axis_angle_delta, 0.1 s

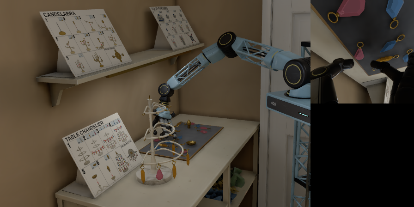R 577 -624 49, 30 17 -94, -29 95 9, 42, tips 0 -34 158, 30 124 157, 0 32 160, -30 124 157. Base. Camera 1190 1319 788, -29 -92 -26, -95 31 -5

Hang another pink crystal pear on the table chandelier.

position: 0.6 -0.7 -0.4; rotation: -0.49 -0.80 -0.35 0.6; gripper: 4.2; thumb: 0.0 0.0 0.0; index: 0.0 -0.1 0.1; middle: 0.0 0.0 0.0; ring: 0.0 -0.1 0.0
base: 0.0 0.0 0.0
